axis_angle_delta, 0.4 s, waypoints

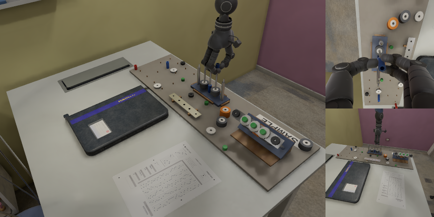R 658 -779 155, -3 3 -100, -76 64 4, 2, tips 0 -14 158, 15 12 160, -15 10 160. Base. Camera -230 -836 705, 72 25 -65, 27 -96 -7

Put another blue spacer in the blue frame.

position: 0.0 0.0 -0.5; rotation: -0.86 -0.17 -0.48 0.2; gripper: 0.0; thumb: 0.0 0.1 -0.1; index: 0.0 -0.2 -0.1; middle: 0.0 0.0 -0.1
base: 0.0 0.0 0.0
